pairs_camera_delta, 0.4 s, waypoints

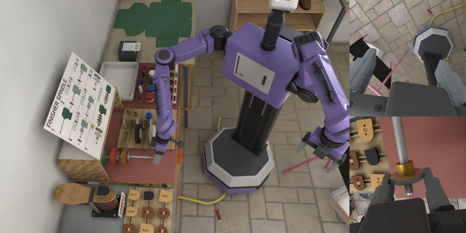R -87 195 1391, -24 74 63, 5 -64 77, 47. L 452 135 929, 4 57 82, -73 -55 42, 94. Camera 1347, -4 -57 -82

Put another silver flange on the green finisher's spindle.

R: position x=-8 y=+0 z=+1 rotation rx=+0.0 ry=+0.2 rz=+0.0 grip=-11 | L: position x=-1 y=+0 z=+0
